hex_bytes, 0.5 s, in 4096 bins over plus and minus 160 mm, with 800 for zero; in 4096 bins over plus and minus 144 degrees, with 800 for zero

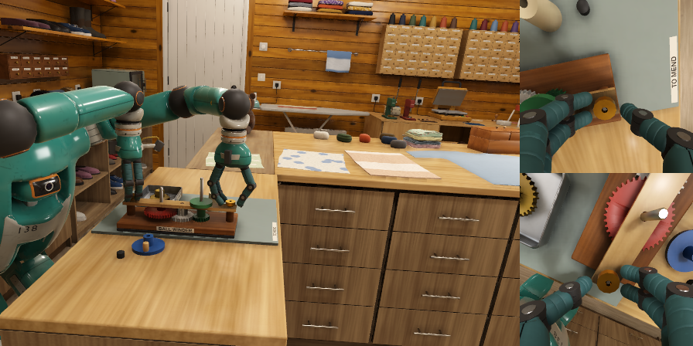R -303 329 880, -1 100 0, 50 0 -86, 30, tips 0 -24 146, 12 23 147, -12 23 146. L -50 330 873, 1 100 0, 96 -1 -27, 30, tips 0 24 145, 12 -23 147, -12 -23 147. Base. Camera 1298, 2 28 96, 100 -6 0

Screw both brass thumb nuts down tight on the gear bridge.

7E88108027FC7FE487C2B80080080080080080080080080080D7F18028007FE485C30800800800800800800800800800800800800
